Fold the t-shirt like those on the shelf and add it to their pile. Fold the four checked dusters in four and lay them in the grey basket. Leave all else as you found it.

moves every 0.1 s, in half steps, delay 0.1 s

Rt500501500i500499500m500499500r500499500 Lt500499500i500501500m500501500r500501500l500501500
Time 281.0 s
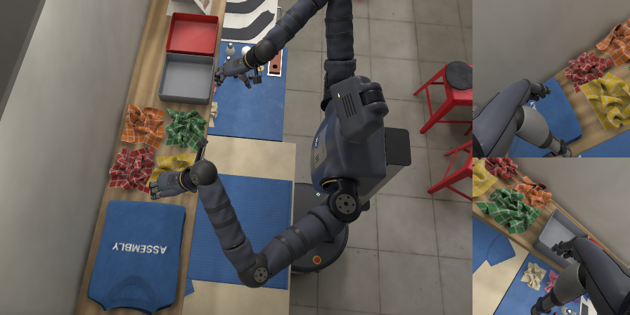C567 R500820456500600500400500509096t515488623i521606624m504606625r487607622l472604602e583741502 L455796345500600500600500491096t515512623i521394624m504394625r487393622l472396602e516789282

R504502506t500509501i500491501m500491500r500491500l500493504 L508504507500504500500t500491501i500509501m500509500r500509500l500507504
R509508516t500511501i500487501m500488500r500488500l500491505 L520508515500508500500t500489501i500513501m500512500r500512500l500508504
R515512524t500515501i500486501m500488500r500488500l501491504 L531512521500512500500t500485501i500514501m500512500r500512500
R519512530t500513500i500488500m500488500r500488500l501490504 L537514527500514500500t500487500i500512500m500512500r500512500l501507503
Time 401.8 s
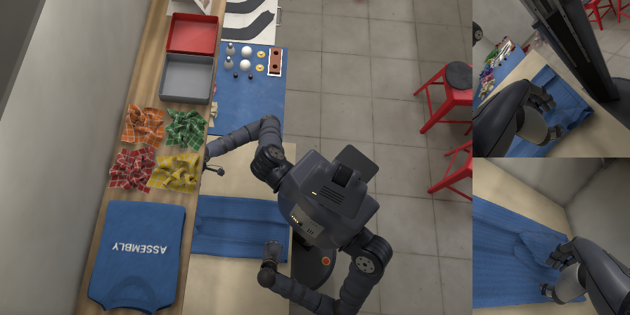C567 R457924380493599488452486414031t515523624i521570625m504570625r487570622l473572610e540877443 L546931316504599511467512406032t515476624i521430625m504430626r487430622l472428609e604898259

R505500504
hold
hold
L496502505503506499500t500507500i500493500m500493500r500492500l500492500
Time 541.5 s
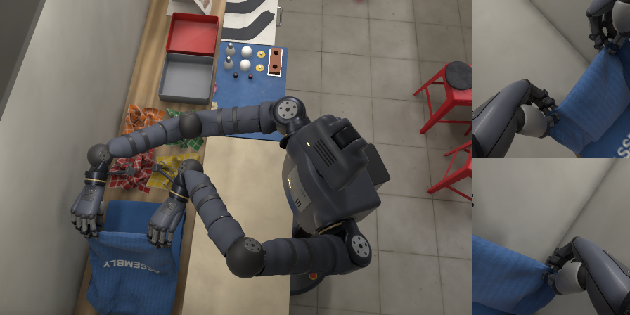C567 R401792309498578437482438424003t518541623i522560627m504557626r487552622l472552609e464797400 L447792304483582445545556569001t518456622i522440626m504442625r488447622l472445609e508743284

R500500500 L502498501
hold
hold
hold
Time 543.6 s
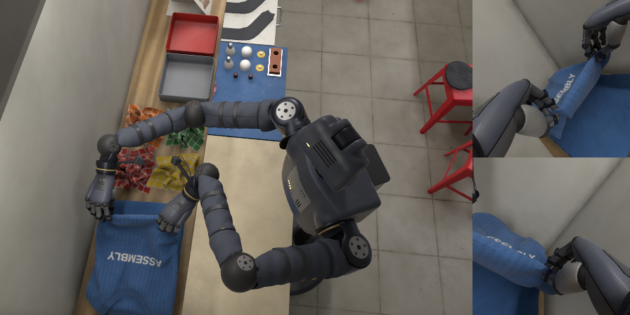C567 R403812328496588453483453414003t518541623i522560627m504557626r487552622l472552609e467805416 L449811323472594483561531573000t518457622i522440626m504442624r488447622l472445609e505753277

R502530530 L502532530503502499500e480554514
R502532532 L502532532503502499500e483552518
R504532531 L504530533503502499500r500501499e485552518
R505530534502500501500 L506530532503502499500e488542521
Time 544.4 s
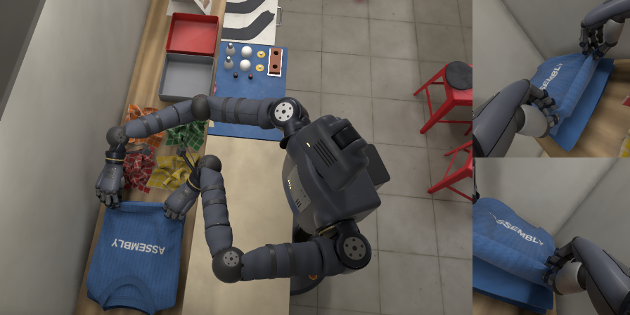C567 R405825342496589454483454413003t518540624i522560627m504557626r487552622l472552609e472812426 L451825337474596487564527572000t518457622i522440626m504443624r488448621l472445609e499774285

R501516517 L502518520503502499500e497514516
R502512513 L504514514
R502508507 L504508508
R501502503
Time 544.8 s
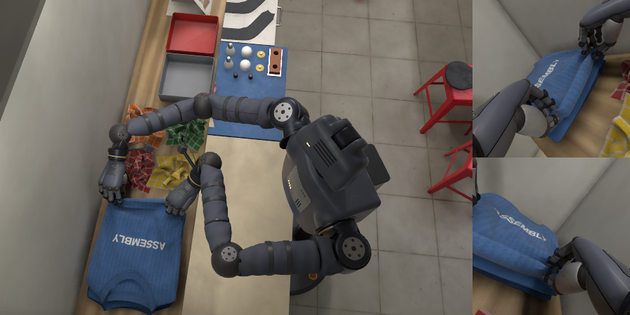C567 R405829346496589454483454413003t518540624i522559627m504557626r487552623l472552609e474814429 L451829341475596488565526572000t518457622i522440626m504443624r488448621l472445609e498777288

hold
hold
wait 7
R501500504 L501502504
R501502509497500501500 L501502509497502501500
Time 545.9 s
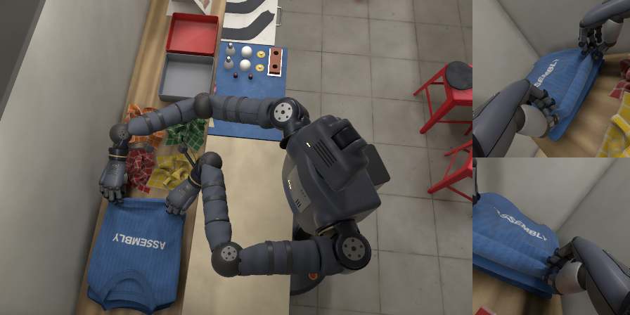C567 R405829346496589454483454413003t518540624i522559627m504557626r487552623l472552609e474814429 L451829341475596488565526572000t518457622i522440626m504443624r488448621l472445609e498777288

R500504513494500500500 L502504511
R501506515494502500500 L502504513497504501500e498516512
R501504515493502502500 L501504515497504501500i498518493e498524512
R502504513493500502500 L502504513497502501500e499518510
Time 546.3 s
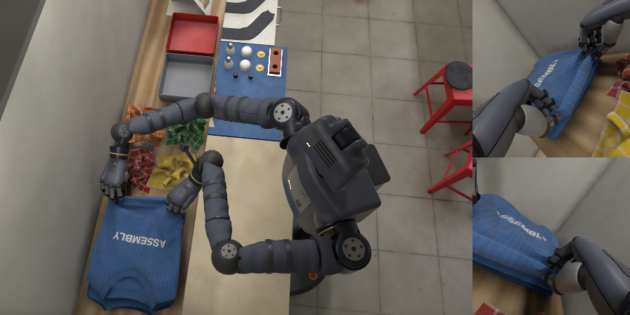C567 R405830348496587451483451414003t518540624i522559627m504557626r487552623l472552609e476815431 L451830343474596487566528570000t518457622i522440626m504443624r488448621l472445609e498778290

R501504511496500501500 L501504511e499512508
R499502508496500501500 L501502509500502500500t500479490e499504508
R501502504 Lm501506498
hold
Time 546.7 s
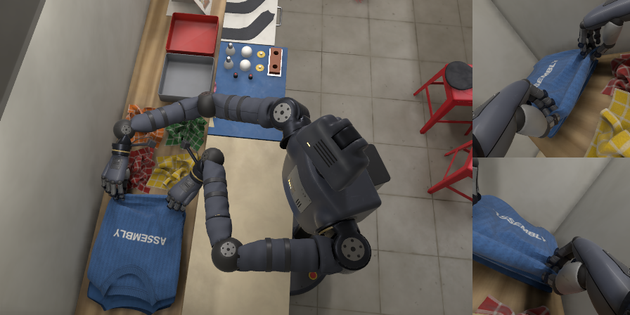C567 R406831351495585447484447417003t518540624i522559627m504557626r487552623l472552609e477817432 L452830345473595486566529569000t518457622i521440626m504443624r488448621l472445609e498781292

hold
hold
L499502502l500501500
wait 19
R498502499 L499502497500500500500
R498502495503500499500 L498502493
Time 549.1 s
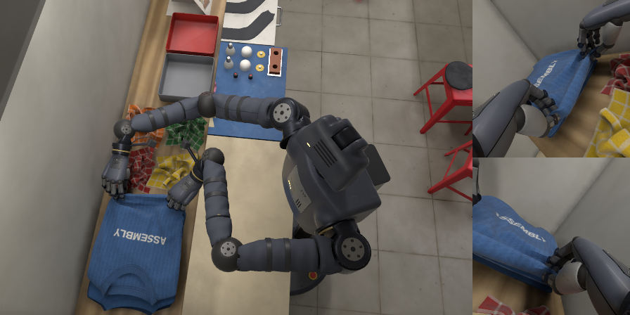C567 R406830351495585447484447417003t518540624i522559627m504557626r487552623l472552609e477817432 L452830346473595486567529569000t518457622i521440626m504443624r488448621l472446609e498781292

R499500491 L498502489
R499500489503500499500 L498502487500498500500
R498502489 L497502484
R498502489504500499500 L497502484
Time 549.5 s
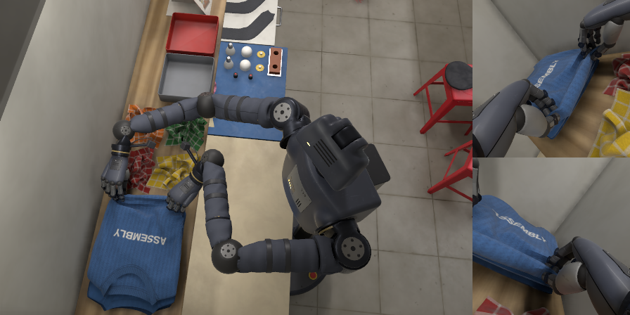C567 R405831349495585448484448416003t518540624i522559627m504557626r487552622l472552609e477817431 L451830344473595485566529569000t518457622i521441626m504443624r488448621l472446609e498781291

R498502489 L498502487
L498502489500498500500
R499502496
L499500496
